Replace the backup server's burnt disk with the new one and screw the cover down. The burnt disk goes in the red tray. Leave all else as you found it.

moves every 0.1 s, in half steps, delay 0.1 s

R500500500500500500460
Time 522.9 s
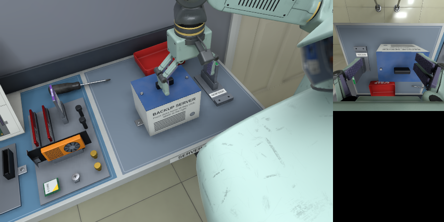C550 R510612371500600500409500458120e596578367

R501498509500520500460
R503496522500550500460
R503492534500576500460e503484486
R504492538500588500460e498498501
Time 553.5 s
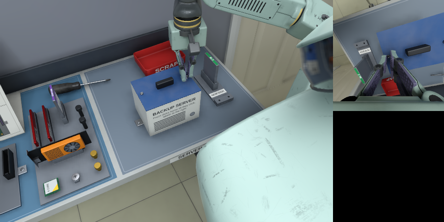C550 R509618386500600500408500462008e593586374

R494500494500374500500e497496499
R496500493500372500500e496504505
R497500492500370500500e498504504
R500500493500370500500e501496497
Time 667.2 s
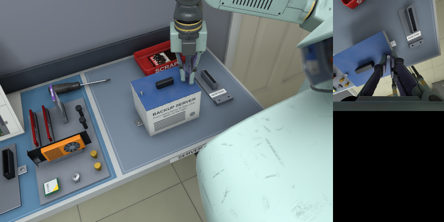C550 R510618383500600500598500478008e596577366

R493500504500628500500e495508511
R495500503500626500500e496506508
R496500505500626500500e496504505
R497500507500628500500e498502504
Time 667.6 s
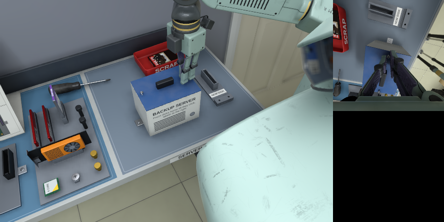C550 R508618384500600500544500410008e595578368

R499500506500630500500e499500503
R500500507500630500500e500500500
R502500506500626500500e502500499
R503500505500628500500e502502499
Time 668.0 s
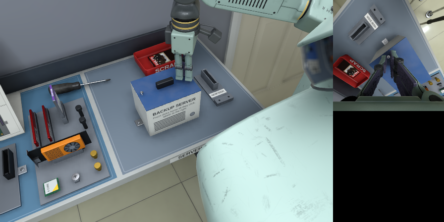C550 R508618386500600500457500410008e595578368

R505500504500628500500e504504499
R505500504500626500500e504498495
R507500503500626500500e506496494
R507500500500628500500e505500497
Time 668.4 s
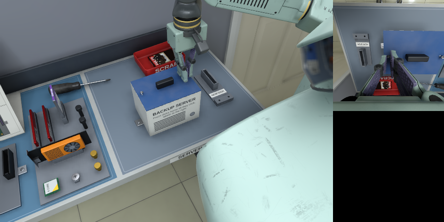C550 R510618386500600500401500488008e596578367

R506500498500630500500e504500495
R506500498500630500500e504490488
R505500497500626500500e505490489
R504500495500628500500e504498495
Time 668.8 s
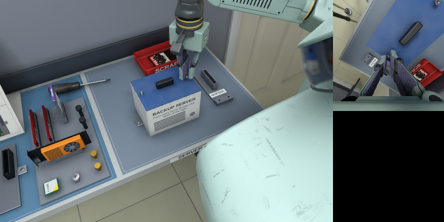C550 R511618386500600500430500571008e597577366

R503500493500628500500e504488488
R503500493500620500500e503486486
R501500494500578500500
R501500497500532500500
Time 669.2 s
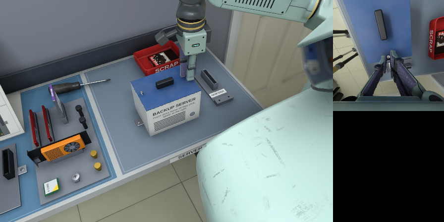C550 R511618385500600501488499599008e598575363

hold
R500500500
R500500500499496498510
R500500500499480498500
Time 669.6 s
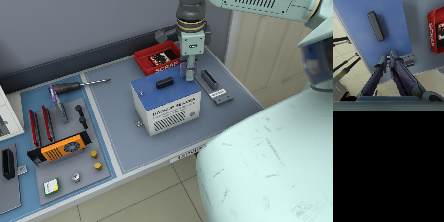C550 R511618385500600500490500599009e597574363

R499500503500460500500
R499500506498434501500
R498500504498414501500
R496500505500392500500
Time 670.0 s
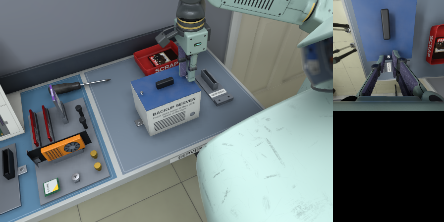C550 R511618386500600500449500586018e597582369

R496500505500382500500e486538530
R493502504500376500500e492506510
R494500502502372499500e493498504
R493500500502372499500e493500504
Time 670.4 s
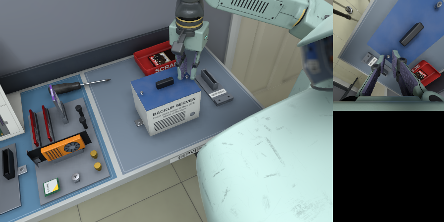C550 R510618386500600500402500518018e595587373

R493502500500372500500e495500503
R493500497500374500500e496496501
R495500496500372500500e497494499
R495500496500372500500e495502503
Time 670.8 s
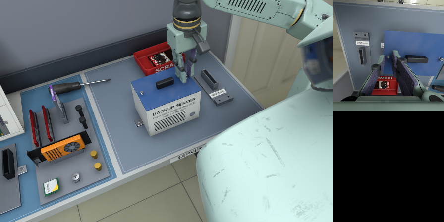C550 R509618386500600500433500426018e594586374

R497500495500374500500e498504504
R498500494500374500500e500498500
R498500494500374500500e501494497
R500500493500374500500e501496497
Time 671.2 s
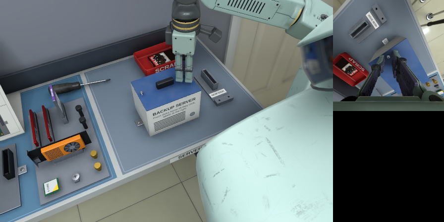C550 R508618385500600500516500401018e593586374

R502500492500374500500e501506502
R504500495500374500500e503506501
R504500495500370500500e505500497
R505500497500374500500e505500497
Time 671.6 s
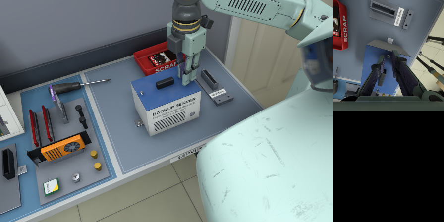C550 R509618384500600500581500441018e594587374

R507500496500372500500e506504498
R509502499500372500500e504512502
R507500500500372500500e504506499
R507500503500374500500e505500497
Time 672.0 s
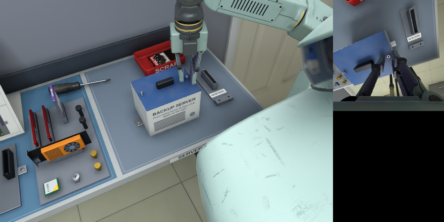C550 R510618383500600500596500527018e595588374

R505500504500374500500e501512504
R506502506500372500500e500516507
R503502505500378500500e494528516
R502500503500422500500
